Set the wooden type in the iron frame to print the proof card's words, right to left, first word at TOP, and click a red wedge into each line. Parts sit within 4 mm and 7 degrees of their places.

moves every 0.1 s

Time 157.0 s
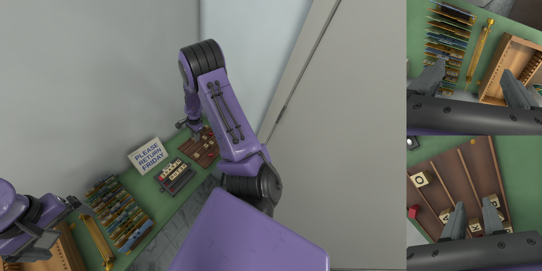C546 R489652385500600499435500576030e500534333 L414613266500600500447500415094e425520192 E442546

R529500561500505500500
R528500561500505500500
R527501559501505500500
R525503555501505500500
R520505543
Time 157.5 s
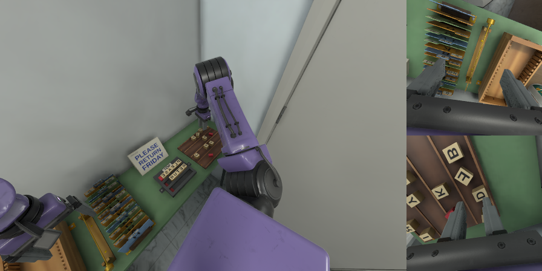C546 R500653409500600499441501581030e507547345 L414613266500600500447500415094e425520192 E442546

R514505530501503500500
R508504517
hold
hold
hold
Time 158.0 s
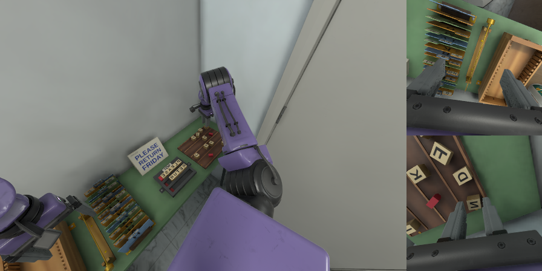C546 R505654419500600500444500583030e510553349 L414613266500600500447500415094e425520192 E442546

hold
R500505499
R500510499
R500514499
R500514500
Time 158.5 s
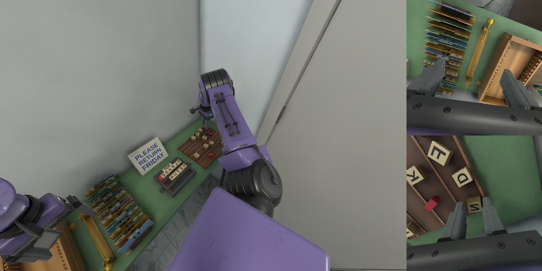C546 R505657419500600500443500582030e509555349 L414613266500600500447500415094e425520192 E442546

R499512500
R500509500
hold
R500502500
hold
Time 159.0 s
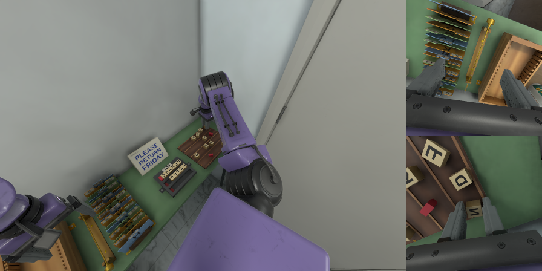C546 R505660419500600500443500582030e509557350 L414613266500600500447500415094e425520192 E442546

R500500500500500500483
hold
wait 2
R500499500
R500495500
R500489500
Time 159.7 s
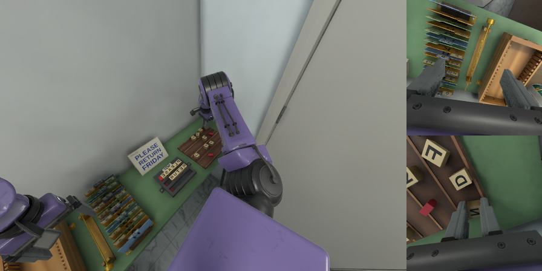C546 R505660419500600500444500583023e509557350 L414613266500600500447500415094e425520192 E442546

R500482499
R499477498
R497477493
R493481486500499500500
R487487472500497500500
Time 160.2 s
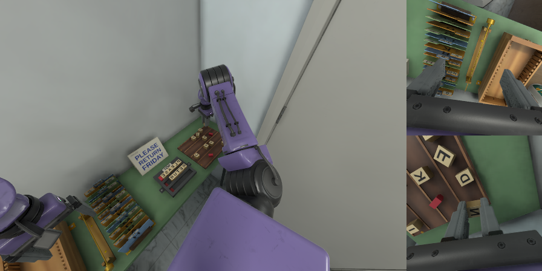C546 R504652417500600500443500582023e509551347 L414613266500600500447500415094e425520192 E442546

R480492459499496500500
R474496446499495499500
R471498439499495499500
R470499436500495500500
R470499435500495500500
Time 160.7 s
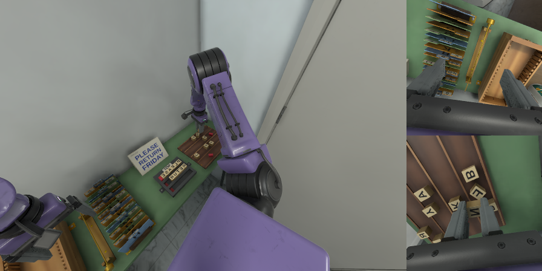C546 R494650398500600500438500579023e503538337 L414613266500600500447500415094e425520192 E442546

R470500434499495500500
R470500434499495500500
R469500434499495500500
R469500435500495500500
R469500435499495500500
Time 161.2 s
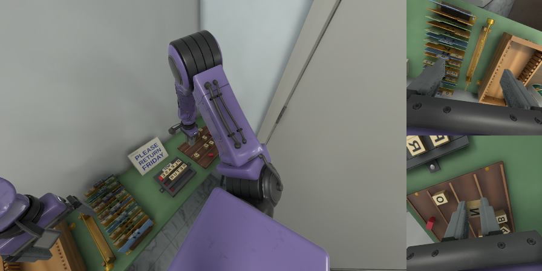C546 R481650371500600500433500574023e495528322 L414613266500600500447500415094e425520192 E442546

R469500435499495500500
R469500435499495500500
R469500435500495500500
R469500434500495500500
R470501435499495500500
